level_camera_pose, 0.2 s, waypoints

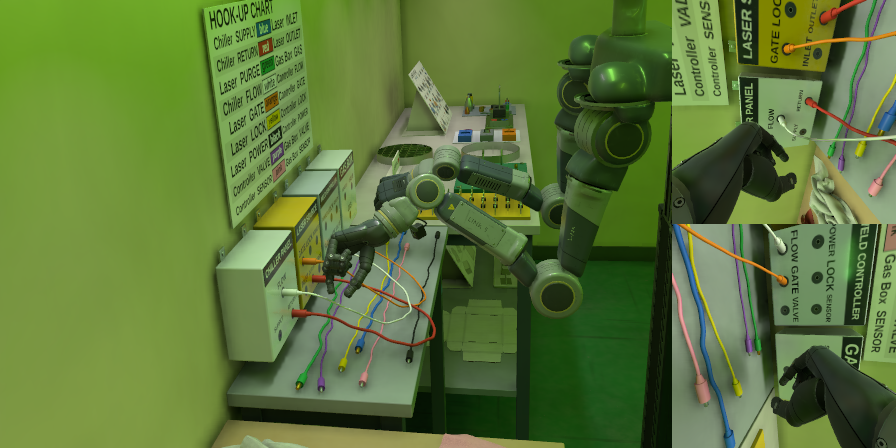R 89 628 1805, -17 70 69, -98 -5 -19, 9, tips 16 30 124, 15 64 125, 6 44 74, -10 40 66, -22 39 59. L -35 560 1197, -34 71 -62, 90 5 -44, 9, tips 15 -30 124, 15 -64 126, 6 -44 74, -10 -40 66, -21 -39 59. Base. Camera 730, -3 34 94, 100 8 0
R522657701483570569402495481009t500500500i500500500m500500500r500500500l500500500 L491640549466571438590505456009t500500500i500500500m500500500r500500500l500500500 B500500500

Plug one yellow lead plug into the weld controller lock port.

R522663704492571570400495494009i499501500l501500499 L491647549475570433595506470008t501500500l499500499
